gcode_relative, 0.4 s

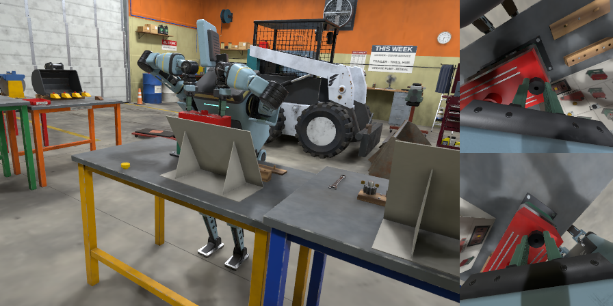R 310 -83 1039, 1 -1 -100, -68 -73 0, 29. L 310 132 1040, 2 0 -100, 62 78 1, 29. Base. Camera 1580 1002 1269, -81 -52 -27, -55 83 6

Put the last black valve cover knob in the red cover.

T1 G91 G1 X0.1 Y0.0 Z0.0 A0.2 B0.3 C-0.5 S0.0
T2 G91 G1 X0.0 Y0.2 Z0.0 A0.1 B-0.2 C-15.8 S0.0
